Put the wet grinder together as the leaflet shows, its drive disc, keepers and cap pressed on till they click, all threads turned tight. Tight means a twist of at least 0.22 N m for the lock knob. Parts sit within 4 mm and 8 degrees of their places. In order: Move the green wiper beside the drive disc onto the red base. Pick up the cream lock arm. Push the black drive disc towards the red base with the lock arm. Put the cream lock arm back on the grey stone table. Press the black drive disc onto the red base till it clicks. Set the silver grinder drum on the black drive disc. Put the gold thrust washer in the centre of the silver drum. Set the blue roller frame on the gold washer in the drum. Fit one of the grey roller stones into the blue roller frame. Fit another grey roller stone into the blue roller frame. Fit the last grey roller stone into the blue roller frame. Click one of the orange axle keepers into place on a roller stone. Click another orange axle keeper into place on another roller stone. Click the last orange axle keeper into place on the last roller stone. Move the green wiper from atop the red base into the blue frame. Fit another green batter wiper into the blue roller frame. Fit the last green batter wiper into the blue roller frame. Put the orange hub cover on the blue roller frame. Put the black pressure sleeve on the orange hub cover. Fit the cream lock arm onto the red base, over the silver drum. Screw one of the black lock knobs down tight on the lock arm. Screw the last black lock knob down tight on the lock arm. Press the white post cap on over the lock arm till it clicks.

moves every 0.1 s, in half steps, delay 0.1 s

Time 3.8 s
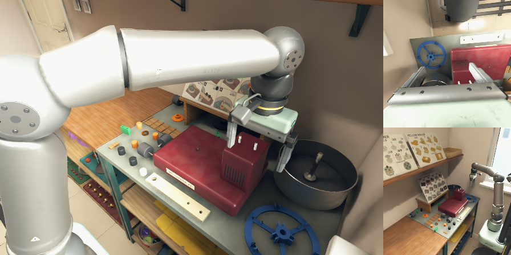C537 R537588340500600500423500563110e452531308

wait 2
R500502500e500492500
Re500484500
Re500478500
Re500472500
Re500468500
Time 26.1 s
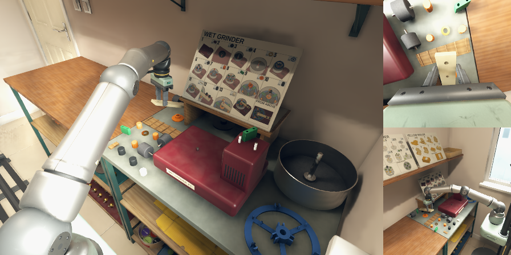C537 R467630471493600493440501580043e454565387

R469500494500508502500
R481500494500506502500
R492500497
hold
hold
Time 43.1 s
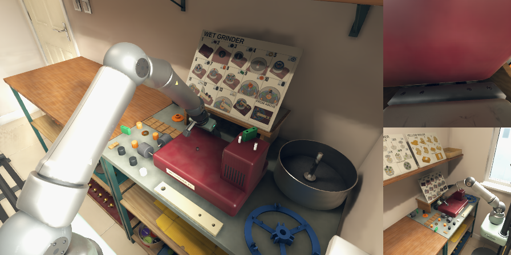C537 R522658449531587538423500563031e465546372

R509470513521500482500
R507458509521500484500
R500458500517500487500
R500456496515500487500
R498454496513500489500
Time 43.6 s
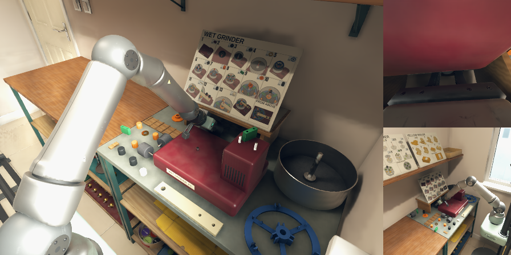C537 R524650451543573553423500563031e460542371

R498454498509500491500
R500456498505500494500
R498466498504500496500
R498474496
R496480494502500500500
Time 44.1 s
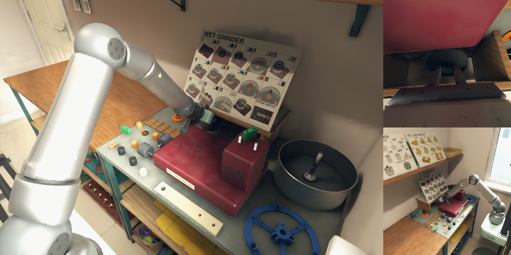C537 R524638450548565559422500563031e455536367

R496484494
R495488492
R493492493496500502500
R489494489494500504500
R487496485493500507500
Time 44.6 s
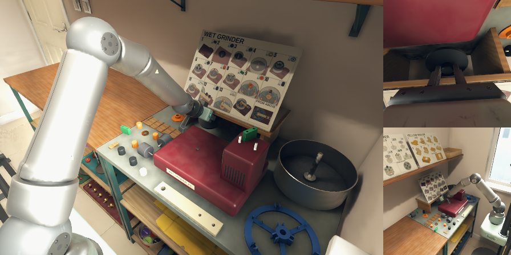C537 R523634449548565559422500563031e453532364

R484498473489500509500
R483498459485500511500
R477498438483500515500
R473496418481500518500
R472494404479500516500
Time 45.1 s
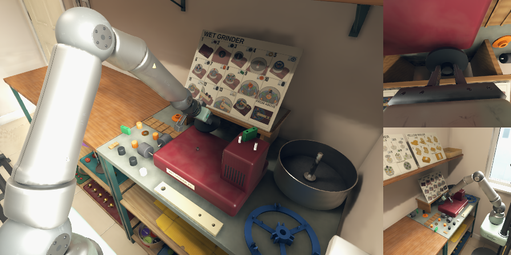C537 R517634439541576550423500563031e453526357

R472494398481500514500
R472500400483500513500
R472504406485500513500
R476506430489500511500
R484506455493500507500
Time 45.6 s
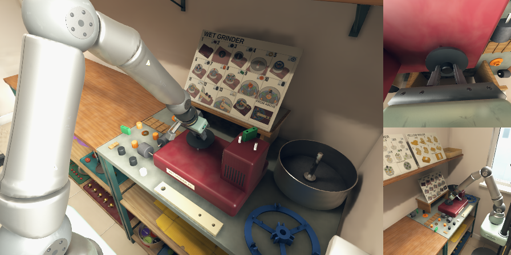C537 R510633412530588537423500563031e453516340

R492504479
hold
R500500498498500500500
hold
hold
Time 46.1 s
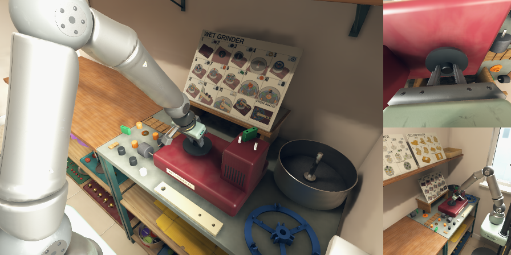C537 R507634406527590533423500563031e453515337

R500508502502500500500
R500516502
R502518502502500498500
R500516500
R500516500
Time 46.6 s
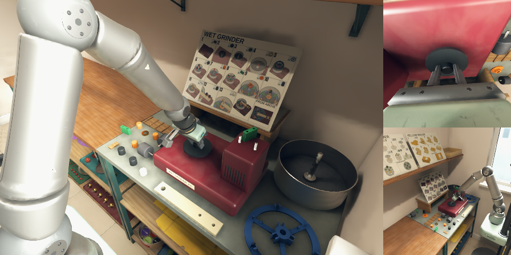C537 R508637406528590534423500563031e454516339

R500516500
R500518500
R500518500
R500526500
R498530500
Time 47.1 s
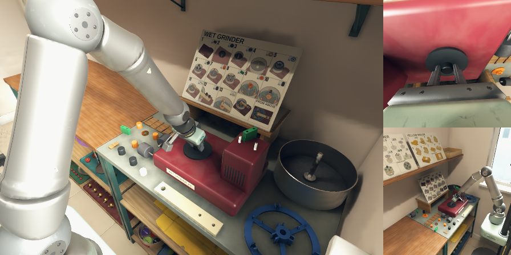C537 R508640406529589535423500563031e456517341

hold
hold
R500520500
R500510500
R500502500
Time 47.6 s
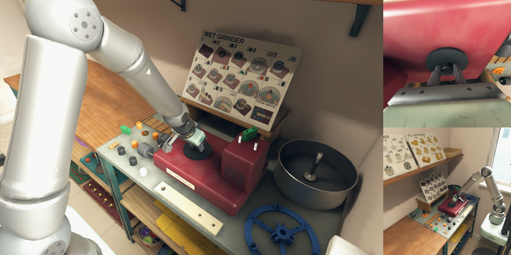C537 R508640406529589536423500563031e455517341

R498496500
R498494500
hold
hold
R500498500500500500500
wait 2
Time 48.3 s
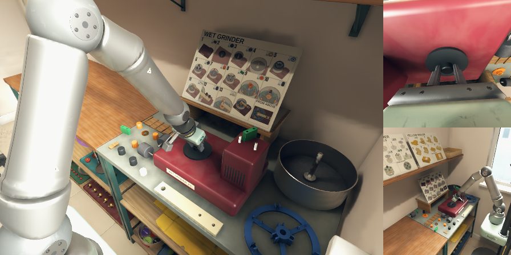C537 R508640406528590534423500563031e455517341

hold
R500500500
hold
hold
hold
R500500500500500500511
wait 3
R500496500
R500480500
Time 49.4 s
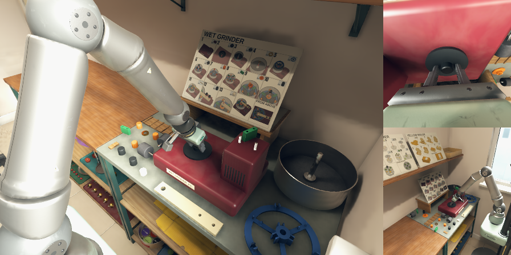C537 R508640406528590534423500563042e455517341

R500460500
R508440497
R520428496498502502500
R543418490498504502500
R561410487498506502500
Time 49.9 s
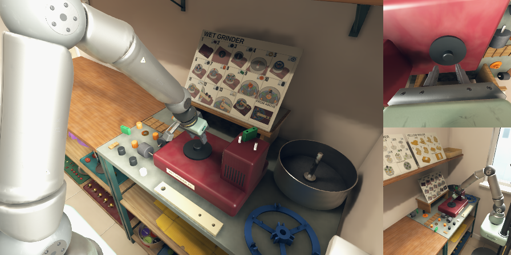C537 R510627405528590534423500564042e452513334

R571406484498506502500
R579410483498506502500
R591422481498508502500
R601434480498508502500
R610450477498508502500
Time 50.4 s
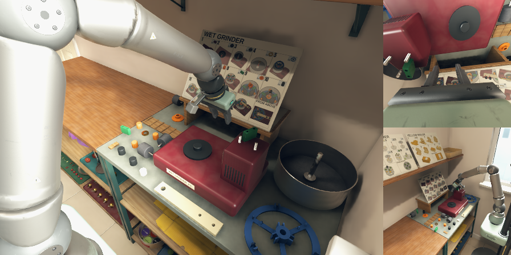C537 R530603401528591530427500569042e454511327

R616468474498508502500
R620484474498508502500
R620498474498508500500
R620512474498508500500
R618526474498508502500
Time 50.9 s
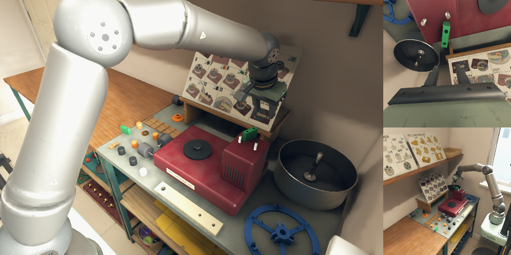C537 R562595394528592526432500574042e471520332

R614540477498508502500
R608552477498506500500
R603564478498508500500
R597570478498508500500
R583570483500506500500
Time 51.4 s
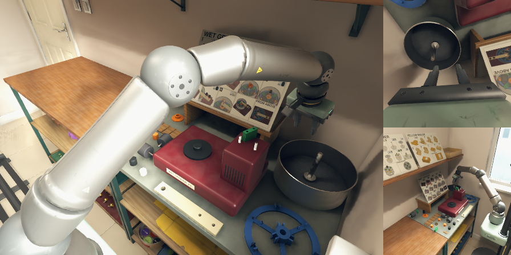C537 R594607387527594522438500578042e495541337

R565564487500506500500
R543546490
R528528496500502500500
R514512497
hold
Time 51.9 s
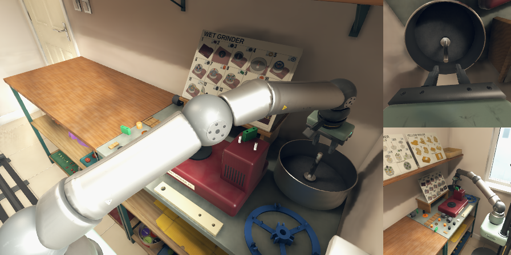C537 R609621384527594520441500581042e510562338

hold
hold
hold
hold
R500512502
R498528502
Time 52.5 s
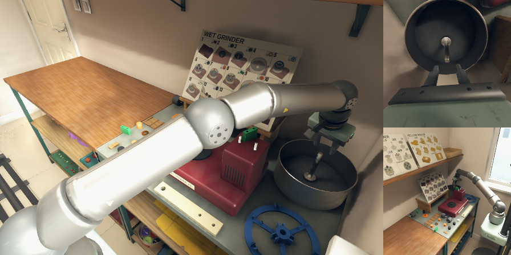C537 R610622384528594520442500581042e510563338

R498540502
R500542500
R500538500
R500528500
R500514500
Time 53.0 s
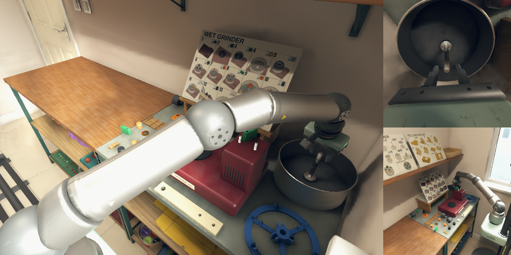C537 R610631384528594520441500581042e510564339

hold
R500500500
R500500500500500500460
R500500500500500500460
R500500500500500500479
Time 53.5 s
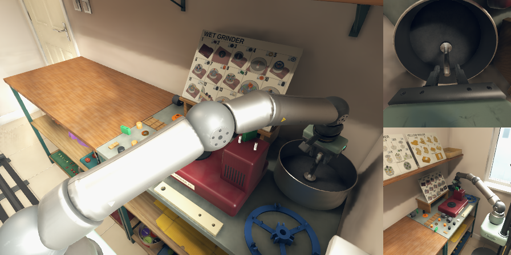C537 R610633384528594520441500581021e510565339

hold
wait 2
R498482498
R496462496
R489426489
R485390483
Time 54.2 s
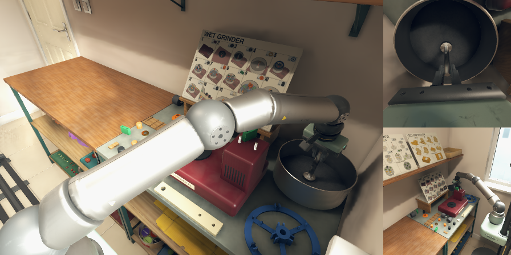C537 R609631383526595519441499581015e510564339

R478368478
R476370478
R476378478
R480386478
R478384478
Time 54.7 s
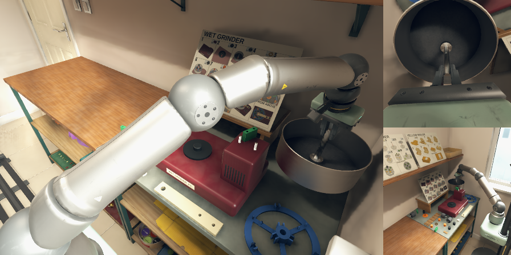C537 R603601378526595520441499581015e504549334

R476384478
R472384482
R469388489
R452398504
R436412521502500496500
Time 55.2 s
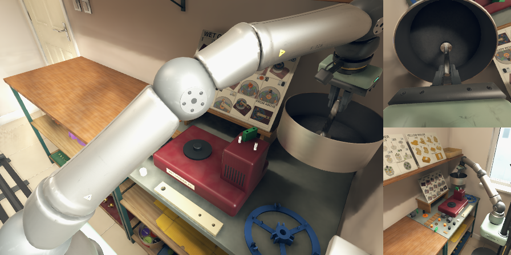C537 R596574373526594519442500581015e499541331

R421436541
R414460553
R413480561
R413486563
R415488563
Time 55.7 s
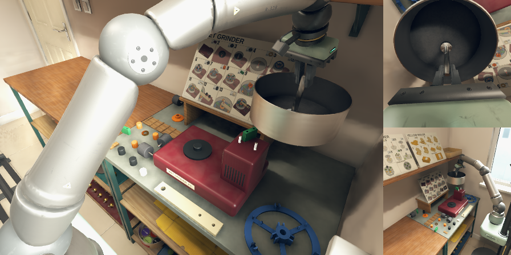C537 R577565385528594520442500582015e481526333

R415488563
R415488563
R413490563
R415490563
R415492561
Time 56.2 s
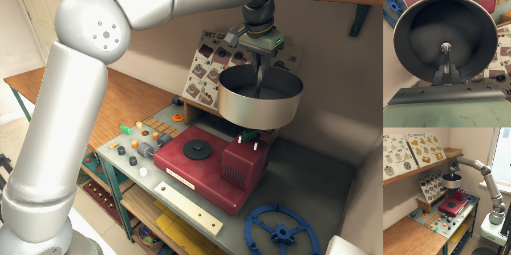C537 R552566405528594519442500582015e466519336

R415496559
R414504553
R413522539
R415540519
R427556494
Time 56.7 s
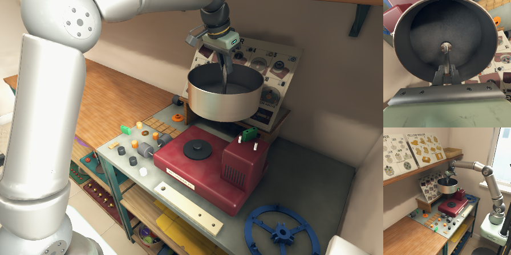C537 R528572420529594521442500581015e456516338

R442568475
R453574462
R456574455
R458570457
R463562461
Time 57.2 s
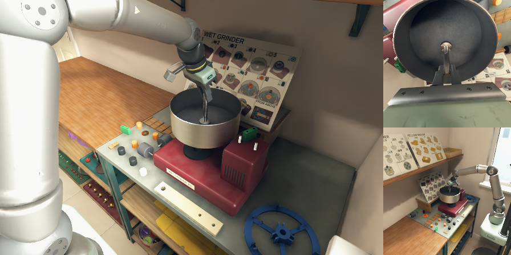C537 R514595413529593521442500581015e448511331

R471544470
R480522478
R489504489
hold
hold
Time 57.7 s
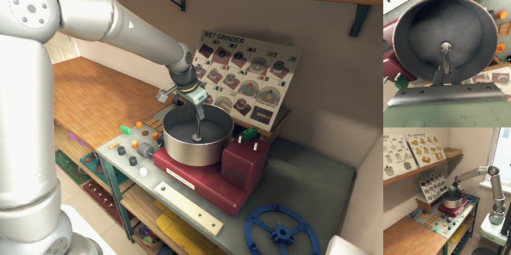C537 R509606407528594520442500581015e446510329

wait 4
R498486496
hold
hold
hold
R498498498
R500506498
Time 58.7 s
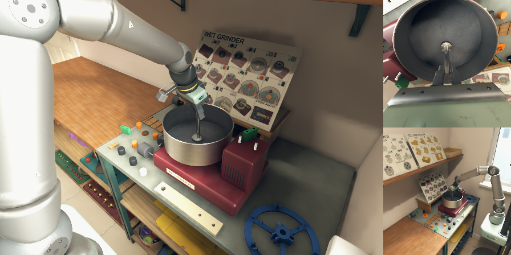C537 R509605407528594520442500581015e446510329

R500508498
R500504498
R498506496
R498510498
R496508498
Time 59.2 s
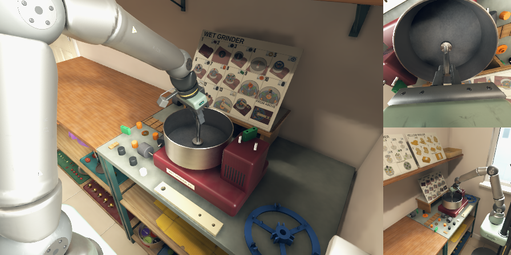C537 R509610407528594520442500581015e447511331

R498506496
R498502498
hold
hold
R498490498500500500500
hold
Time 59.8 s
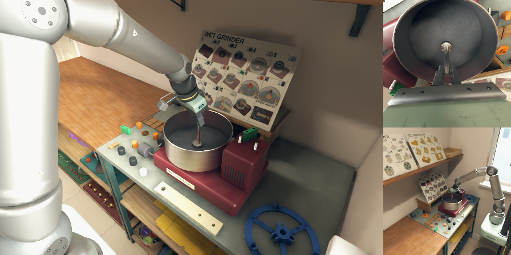C537 R509612407528594520442500581015e447511332

hold
hold
R498488498
hold
hold
hold
R498488498
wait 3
R500500498500500500511
hold
R498500498
hold
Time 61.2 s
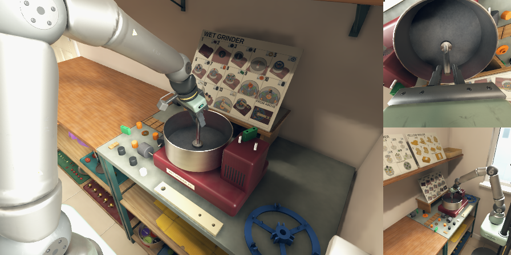C537 R509612407528594521442500581026e447511331

hold
R500494500
R502482500
R500460500
R496444502
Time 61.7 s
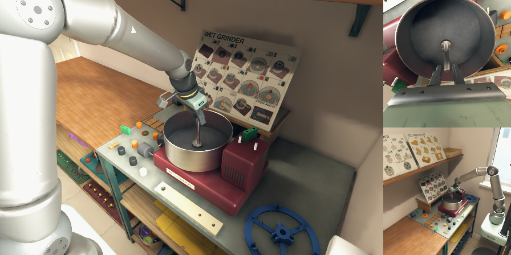C537 R509609407528594520442500581026e447511331

R481452514498504506500
R462474529497510512504
R440486549495516518500
R419488563494520525503
R408500572492522529500
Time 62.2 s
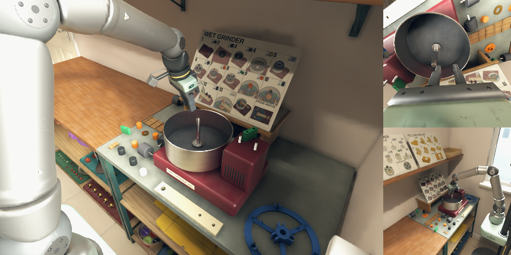C537 R499599415519597516450496586033e445511331

R404516574492524531504
R408540572493526533500
R415560565493528535503
R423578561493528537500
R428588554493528537503
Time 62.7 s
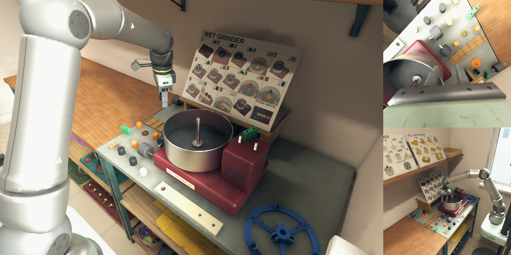C537 R473609434491599507475491596040e447519349

R436594547493526535500
R440598547495526533504
R443600545494526531500
R445600543494524529500
R451590540496522526500
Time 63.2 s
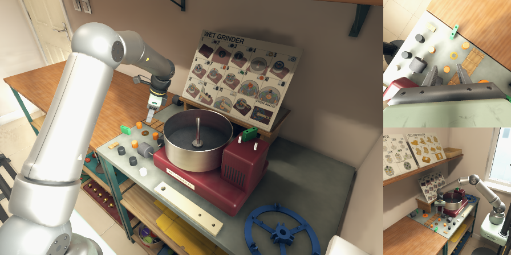C537 R455636447462592505502495600047e454536367

R457576536496518524503
R470556527497514518500
R481538516499510510500
R493518507
R498506502502502502500
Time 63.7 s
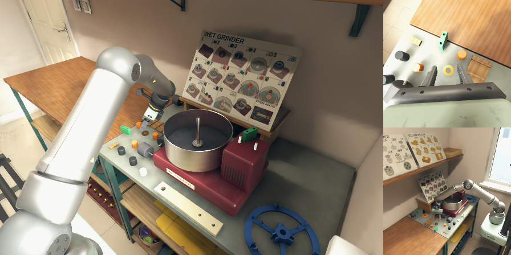C537 R446652455448585508516501599050e458551378

hold
R502498500500500500500
R500500500
hold
hold
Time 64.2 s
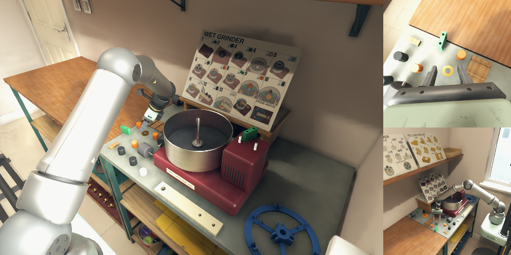C537 R446653455448585508516500599050e459551378

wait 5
R502510502
R502520502
R500528502
R500528500
R500526500
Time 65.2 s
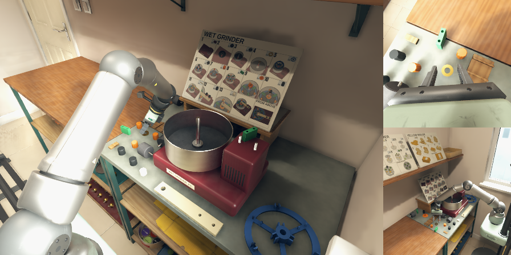C537 R446656455448585508516500599050e459553379

R500518500
R500510500
hold
hold
R500500500500500500460
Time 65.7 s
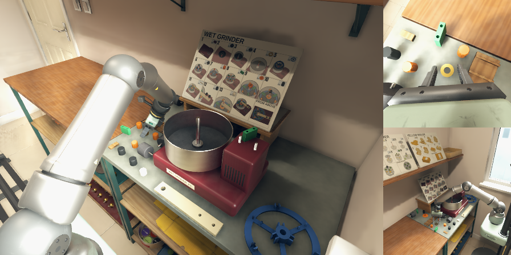C537 R446661455448585508516500599050e460556380

R500500500500500500460
R500500500500500500460
R500500500500500500490
R500500500500500500490
R500500500500500500490
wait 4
R500484500
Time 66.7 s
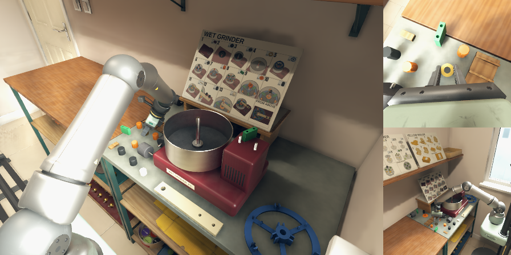C537 R446661455448585508516500599030e460556380

R500464500
R500438500
R500418500
R502400498
R509390491
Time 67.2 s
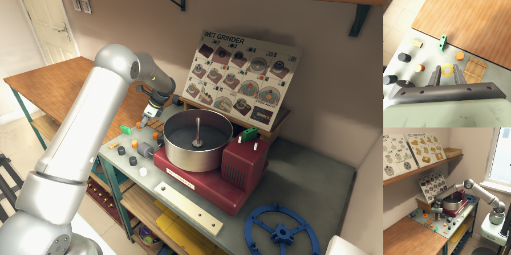C537 R447645455448585509516500599030e458549376

R526390478
R543398464
R555408455
R560414451
R564416449
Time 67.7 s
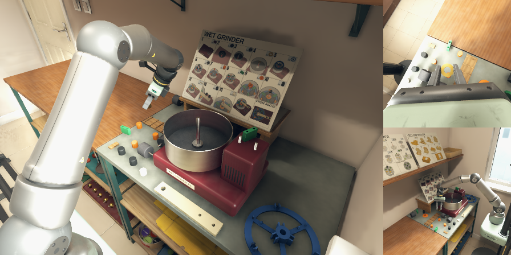C537 R457617447448585509517500599030e458534364

R568420444
R573432440
R579446435
R585464431
R588480427
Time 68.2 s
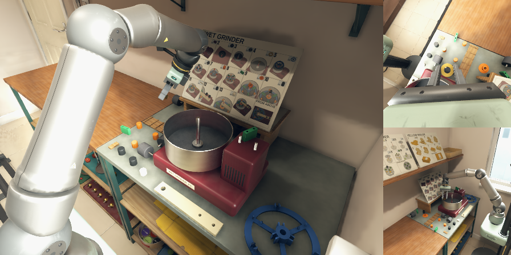C537 R477598430448585509517500599030e462525351

R590496426
R588510427
R577518435
R564520447
R547518462
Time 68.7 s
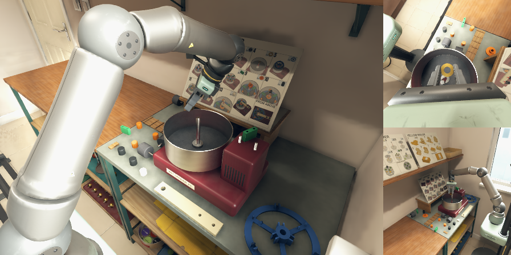C537 R501599411448585509516500599030e470524343

R530512477
R513504491
hold
R500500500
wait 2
R500510500
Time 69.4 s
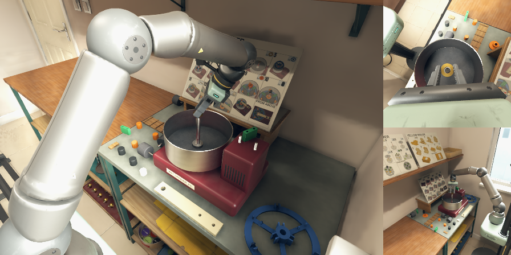C537 R506601406448585508516500599030e473526342

R500518500
R502520500
R500518500
R500526500
R500536500
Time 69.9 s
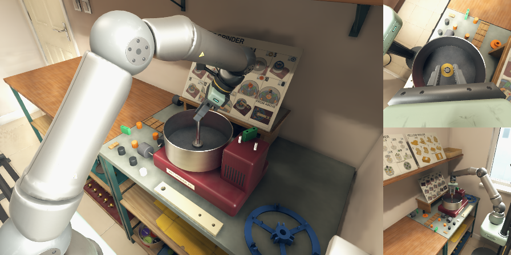C537 R506605406448585508516500599030e474527343

R500550500
R500560500
R500566500
R502566500
R500562498
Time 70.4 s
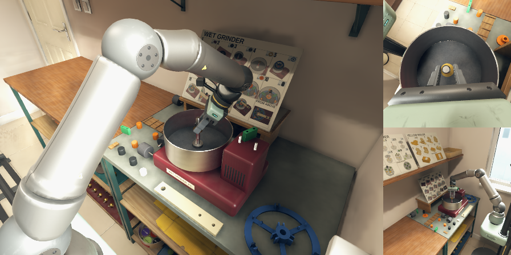C537 R506620406448585508516500599030e477530346

R500554498
R500540500
R500526500
R500512500
hold
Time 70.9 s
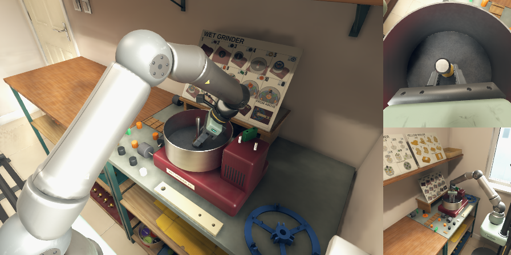C537 R506633406448585508516500599030e481535349

hold
R500500500
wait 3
R500500500500500500514
hold
hold
